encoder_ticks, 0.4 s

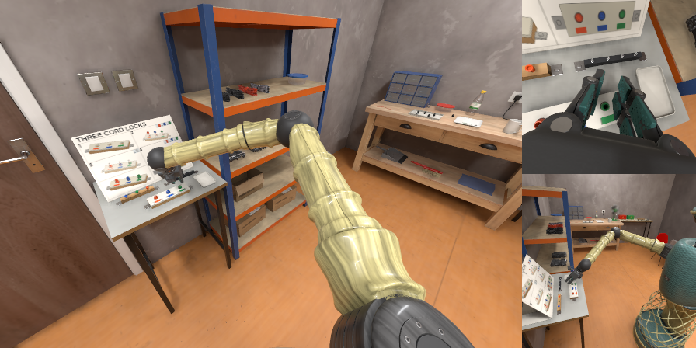R joints 103 34 66 90 -119 -69 89, 956 -199 67, 57 -25 -78, -40 -92 0, 26. Torso joints 540. Camera 119 -55 606, 65 -50 -57, -61 -79 0
3218,2436,2804,3072,690,1268,3060,26,540

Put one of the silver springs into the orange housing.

3189,2398,2821,2948,709,1365,2914,14,540
